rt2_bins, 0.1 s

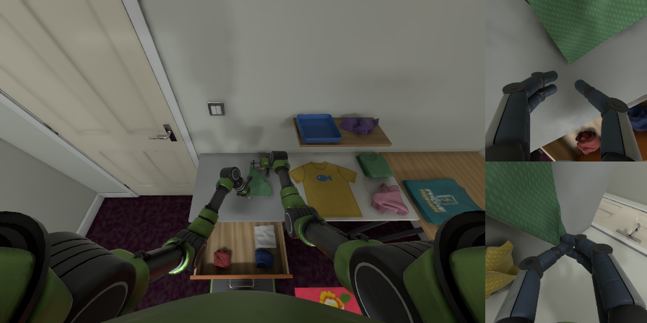R 670 -67 906, 28 74 -62, -24 68 70, 0, tips 0 -1 143, 12 3 146, -12 5 146. L 494 -9 870, 22 -6 -97, -66 -74 -10, 26, tips 0 22 146, 12 -21 146, -12 -21 146. Base. Head 0 55. Camera 107 -1 1757, 57 0 -82, 0 -100 0

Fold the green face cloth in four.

0 128 127 128 128 129 129 255 128 128 128 128 128 128 128 128 128 129 126 126 127 132 141 201 128 128 128 128 128 128 128 128 128 128 128 128 128 128
